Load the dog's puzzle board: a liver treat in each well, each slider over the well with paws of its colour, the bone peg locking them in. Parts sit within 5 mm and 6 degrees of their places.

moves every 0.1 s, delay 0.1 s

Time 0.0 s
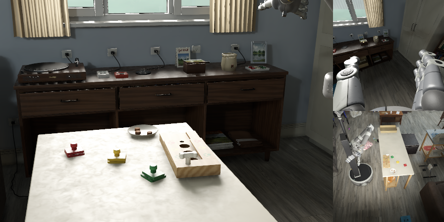C517 R623525680522529593597504476152t500408676i530590678m500590678r470590678e594483520

hold
B502500496
B505500484
B510500468
R500500501 B516499454
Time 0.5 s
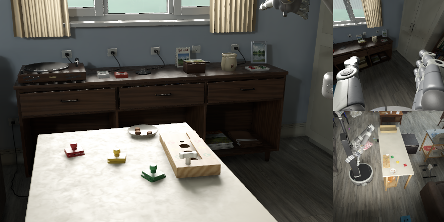C517 R627525681526529592596504472152t500408676i530590678m500590678r470590678e590483523

B520499443
R500500500 B522499436
B523499432
B523498431
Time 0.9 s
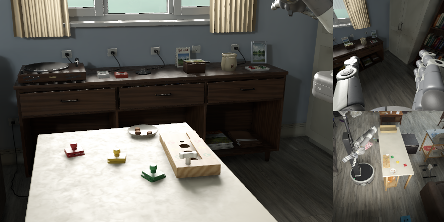C517 R639525684541529586590504456152t500408676i530590678m500590678r470590678e579483532

B522499434
B520499443
B517499452
B512499465
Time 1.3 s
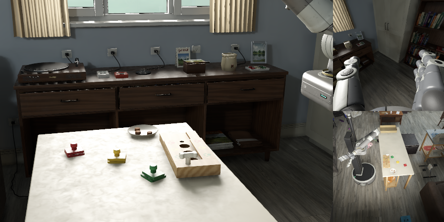C517 R656525684558529576579504439152t500408676i530590678m500590678r470590678e564483551

R500500500 B506500481
hold
R500500499
R499500500
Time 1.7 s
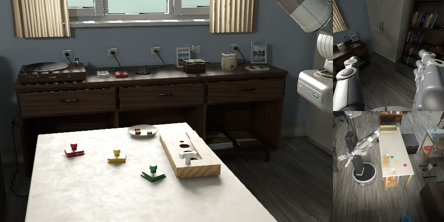C517 R658525684561529574577504436152t500408676i530590678m500590678r470590678e562483553

hold
hold
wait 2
R500501500
R500504501
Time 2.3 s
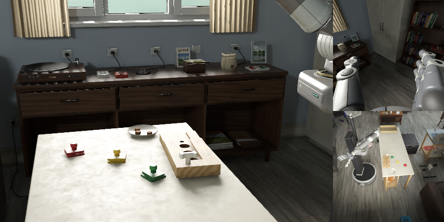C517 R658525684561529574577504436152t500408676i530590678m500590678r470590678e561483553

R500507502499500501500
R499509503498499501500
R499512503498499502500
R499515503498499502500
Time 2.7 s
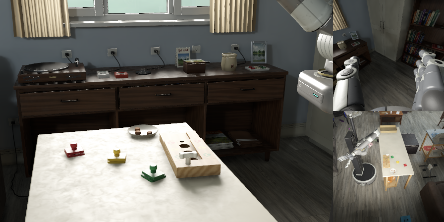C517 R658528685560531574577503436152t500408676i530590678m500590678r470590678e562482555

R497518504497499502500
R496520504497499503500
R496521504496498504500
R495524504496498504500
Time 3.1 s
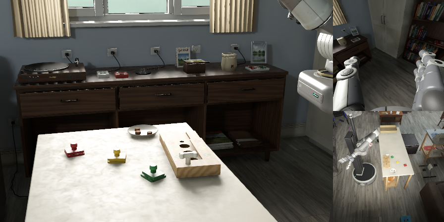C517 R656537687557536573578504437152t500408676i530590678m500590678r470590678e564479558

R494526504496498504500
R492527504496498505500
R490528504496497505500
R488528503496497506500
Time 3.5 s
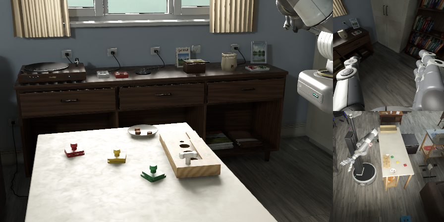C517 R653550689552545573580506440152t500408676i530590678m500590678r470590678e571473564

R485528502496497507500
R483529502496497507500
R481528501497496507500
R477526501497496508500e528481510
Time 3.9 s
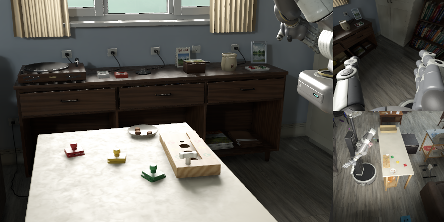C517 R646562690545553572581510442152t500408676i530590678m500590678r470590678e576469568

R475523500497496509500e530481510
R473520500498495509500e529483509
R469518499498495510500e530484507
R466514498499495510500e532484506
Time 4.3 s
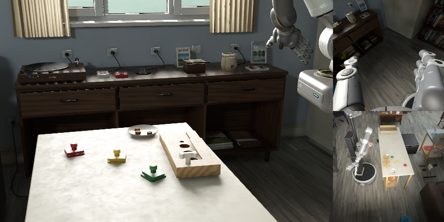C517 R632573690531561573583520448152t500408676i530590678m500590678r470590678e590461573

R465509498500495510500e534484504
R463504498500494511500e536485503
R461498497501494511500e536486501
R460492496502494511500e536487499
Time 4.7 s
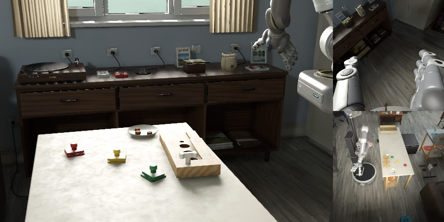C517 R617576689517564575583532454152t500408676i530590678m500590678r470590678e600456574

R459488496503494511500e536489497
R459484495503493510500e534491495
R459481494503492508500e530492494
R458481491503491506500e525494493
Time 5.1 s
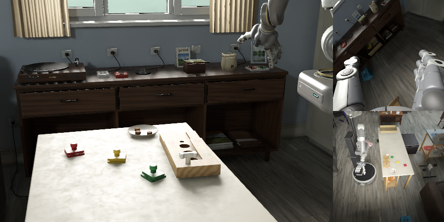C517 R599570687501562578581546463152t500408676i530590678m500590678r470590678e615452572

R458483488503489503500e519496494
R457488486503487500500e513497495
R457493483502486497500e506499497
R456499480501485495500e501500498
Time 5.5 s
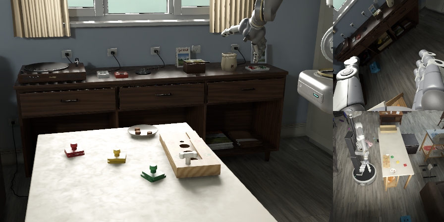C517 R579564682485559580585549479152t500408676i530590678m500590678r470590678e623450570

R456504476500483493500e497500500
R457509473500482491500e495501502
R458511471500482491500e494502503
R459512470500482491500e494502504
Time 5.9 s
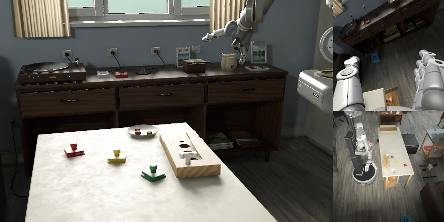C517 R557567669472561574593537506152t500408676i530590678m500590678r470590678e621450570

R460512467500482492500e494502504
R463512466500482492500e494501504
R465511465500481492500e494501504
R466510464500482493500e495501504
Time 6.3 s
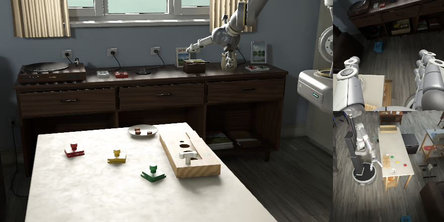C517 R540572654461565565592524532152t500408676i530590678m500590678r470590678e618451572

R468510463500482494500e496502504
R470509462501482495500e497502504
R472507462501483495500e497502504
R474506462501484495500e497501504
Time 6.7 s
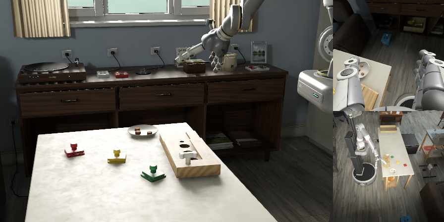C517 R528576639452568555583516553152t500408676i530590678m500590678r470590678e616451573

R475505462501484496500e497501504
R477504463501484497500e498501504
R480503463501484497500e499501504
R482502464501485497500e499501504
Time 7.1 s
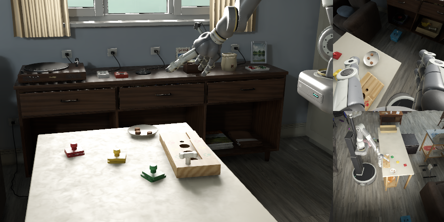C517 R517578622444570544569509572152t500408676i530590678m500590678r470590678e615452575

R483501465501486498500e499501505
R484500466500487499500e500501505
R486499467501487499500e500501504
R488498468501488499500e500501504
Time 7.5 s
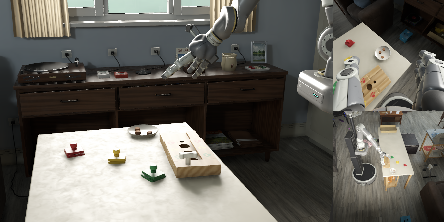C517 R509579604438571532551505586152t500408676i530590678m500590678r470590678e614452577

R489498470501489499500e500501504
R490498473501489499500e500501504
R492497474501490500500e500501504
R493497476501491500500e501500504
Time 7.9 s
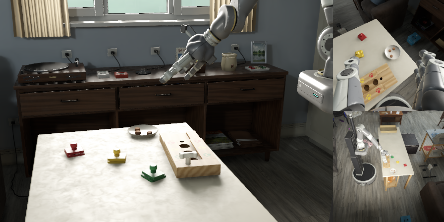C517 R504578591434572524536503593152t500408676i530590678m500590678r470590678e614453578

R494497478501491500500e500501503
R494497480501492500500e501501503
R495497482501494500500e501501503
R496497484500495501500e501500503
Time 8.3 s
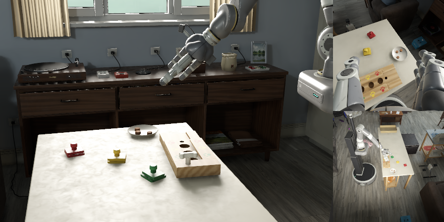C517 R502576583432571518526501597152t500408676i530590678m500590678r470590678e614453579

R497497487500495501500e501500503
R498497490500496500500e501500502
R498498492500497500500
R499499494500497500500
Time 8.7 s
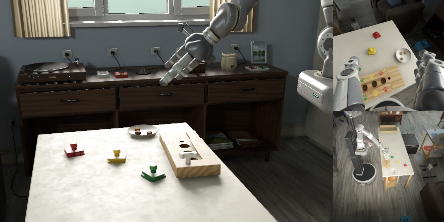C517 R501575577431571514520500598152t500408676i530590678m500590678r470590678e614453580

R499499496
hold
hold
R500500500
Ri500504499r500504499
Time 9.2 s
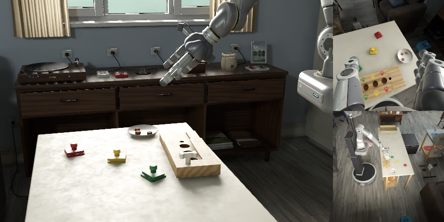C517 R501575576431571512518500598152t500408676i530590678m500590678r470590678e614453580

Ri500514494r500514494
Ri500522488r500522488
Ri500521487r500520488
Ri500516489r500516489
Ri500514489r500514489
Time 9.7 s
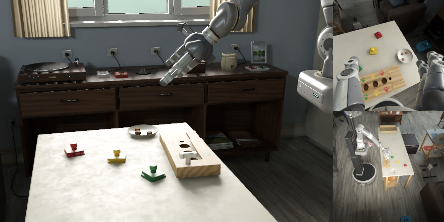C517 R501575576431571512518500598152t500407676i530610668m500590678r470610668e614453580

Ri500510492
hold
Rt500502500m500499500
R497505505500501499500t500510500m500490500
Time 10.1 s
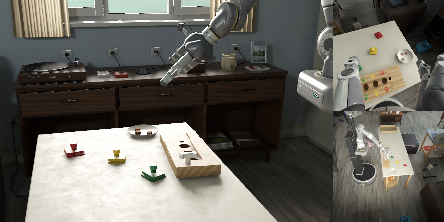C517 R501575576431571512518500598152t500407676i530625657m500590678r470623658e614453580

R491512512500502498500t500512500m500488500r500501499
R485521519499504496500t500511499m500489499
R482529525499507494500t500509499m500490499
R480533527498509492500t500507500m500489500e462521520
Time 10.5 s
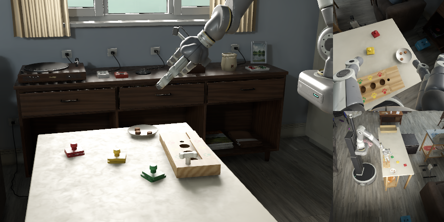C517 R496582583435574515522500597133t500420676i530625657m500576678r470624657e604458587

R479535528497511491500t500506500m500488500e461524517
R479536529497512490500t500507500m500488500e461527515
R479537527497512489500t500507500m500488500e462531518
R479537527496512489500t500508500m500488500e464536523
